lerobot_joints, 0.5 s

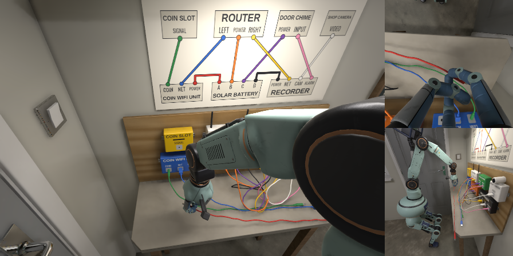R joints -17 13 112 0 42 -46, 407 143 865, 3 7 -100, 45 89 7, 13, tips 0 29 102, 7 3 145, -6 3 145. Torso joints 159. Base. Head -8 34. Camera 69 198 1428, 82 -11 -56, -13 -99 0
{"j1.pos": -17.2, "j2.pos": 12.7, "j3.pos": 111.6, "j4.pos": -0.1, "j5.pos": 42.2, "j6.pos": -46.3, "grip.pos": 9, "thumb_x.pos": 0.0, "thumb_y.pos": 28.8, "thumb_z.pos": 102.4, "index_x.pos": 6.5, "index_y.pos": 3.3, "index_z.pos": 145.0, "middle_x.pos": -6.1, "middle_y.pos": 3.4, "middle_z.pos": 144.9, "t1.pos": 159.4, "forward.pos": 0.0, "left.pos": 0.0, "turn_left.pos": 0.0, "pan.pos": -7.5, "tilt.pos": 34.1}

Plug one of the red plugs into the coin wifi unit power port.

{"j1.pos": -17.0, "j2.pos": 13.1, "j3.pos": 106.5, "j4.pos": -1.7, "j5.pos": 46.0, "j6.pos": -24.8, "grip.pos": 15, "thumb_x.pos": 0.0, "thumb_y.pos": 28.7, "thumb_z.pos": 102.5, "index_x.pos": -12.9, "index_y.pos": 1.6, "index_z.pos": 133.4, "middle_x.pos": 13.1, "middle_y.pos": 1.5, "middle_z.pos": 133.3, "t1.pos": 159.4, "forward.pos": 0.0, "left.pos": 0.0, "turn_left.pos": 0.0, "pan.pos": -7.5, "tilt.pos": 34.2}
